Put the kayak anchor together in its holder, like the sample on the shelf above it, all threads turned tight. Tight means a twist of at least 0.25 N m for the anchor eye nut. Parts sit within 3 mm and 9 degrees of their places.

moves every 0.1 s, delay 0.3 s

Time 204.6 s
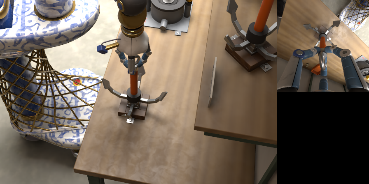C554 R501725437501600499512501599019t500483646i515506645m486513647e451651502

R500499499500504501500t501523488i486486489m520471479
R499499500500504501500t500516491i497481494m519497489
R500500500500504500500t500511495i506489502m513502495
R500500500500506500500t500505498i512494506m506506500
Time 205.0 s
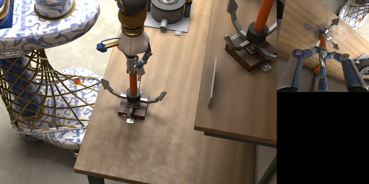C554 R501725437501600499516501599007t500489643i494514637m493496640e451651502

R499500500500508500500t500506498i508493504m507503499
R499500500500508500500
R499500500500508500500t500507497i498493498m509500497
R500500499500508500500t500498503i508500505m496507505
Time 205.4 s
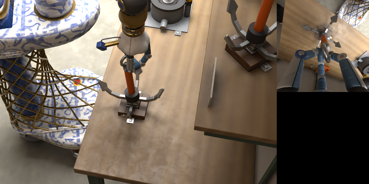C554 R501725437500600499523501597001t500490644i498508639m493498641e452651502

R500500499500508500500t500501503i505498505m499505505
R500500500500508500500t500501502m500504504
R499500500500508500500t500505500i500496501m503500501
R499500500500508500500t500505500i497496501m505498500
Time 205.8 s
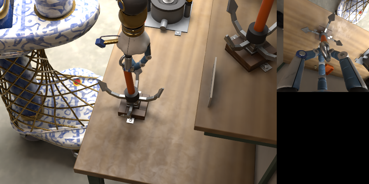C554 R501724437500600499535501594000t500490645i504507643m493500643e452651502

R500500500500508500500i497495500
R500500500500508500500t500506497i493494496m509495495
R500500500500508500500t500515491i483487487m519489487
R500500500500507499500t500517489i480486484m522487484
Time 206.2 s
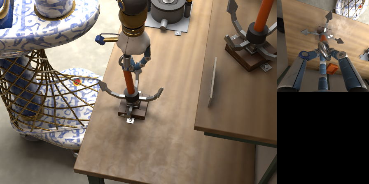C554 R501725437500600499548501588001t500493647i506506647m492504648e453651503

R500500500500507499500t500511494i488491491m514492491
R499499499500508500500i488491491
R499499499500508500500m515492490
R499500500500508500500
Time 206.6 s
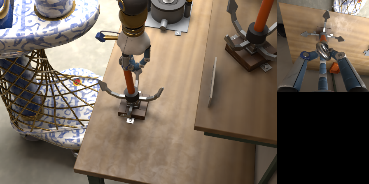C554 R501725437500600499556501583000t500495647i505505647m494504647e453651503

R500500500500508500500
R500499500500508500500
R500499500500508500500
R500500501500508500500t500511494i487490491
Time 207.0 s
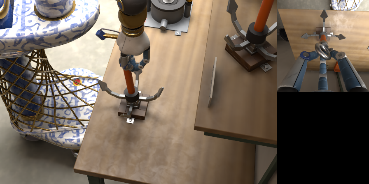C554 R501725437501600499567501574000t500495647i505505647m494504647e454651503

R500500500501508500500
R500500500501508500500t500512493i486490490m516491489
R500500500500508500500t500514492i483488488m519489487
R500500501500508500500t500516490i481487485m521488484
